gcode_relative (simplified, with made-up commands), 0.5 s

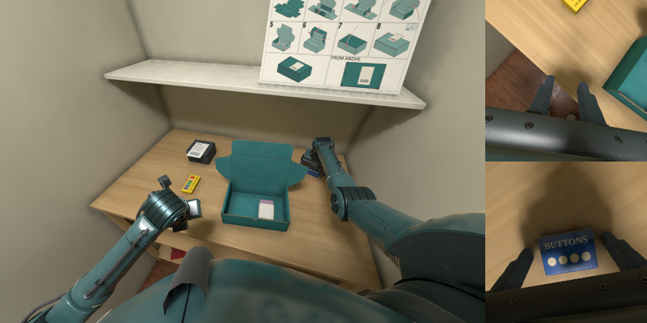R 584 -504 17, 22 -25 -94, -74 -67 1, 103. L 402 93 135, 44 3 -90, 4 -100 -1, 34. Base. Head -14 43. Camera 110 -20 608, 71 -17 -68, -24 -97 0

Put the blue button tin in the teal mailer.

T1 G91 G1 X0.0 Y0.0 Z0.0 A0.0 B0.0 C0.0 S95.5
